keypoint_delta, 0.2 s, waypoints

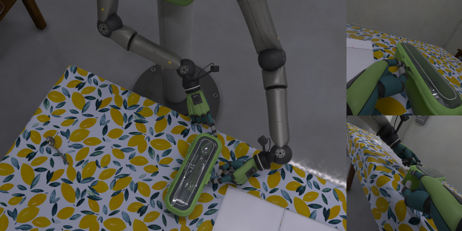R 125 1316 550, 24 91 -33, 19 -38 -91, 0, tips 32 82 89, 26 138 103, 6 40 64, -10 37 58, -21 37 54. L 155 1287 363, -77 54 34, 44 8 89, 0, tips 32 -78 94, 29 -110 121, 5 -41 64, -10 -38 59, -22 -37 54. Camera 2081, 0 92 40, 100 0 0

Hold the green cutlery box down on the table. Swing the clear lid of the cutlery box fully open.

R499500499t500500500i500499500m500499500r500499501l500500500 L498494501500499500500499500i500500500m500500500r500501500l500500500
